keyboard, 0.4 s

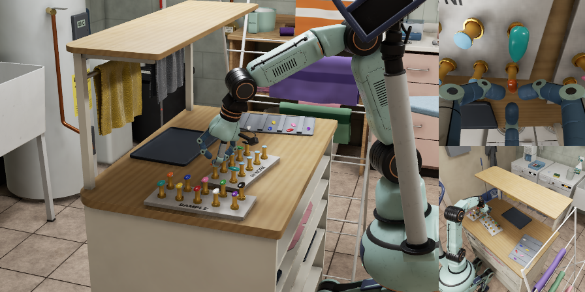R -14 684 1658, -30 95 13, -78 -16 -60, 18, tips 0 -18 133, 15 9 133, -14 8 131. Base. Camera 1600, 0 36 93, 100 0 0

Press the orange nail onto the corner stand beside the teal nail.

> r5
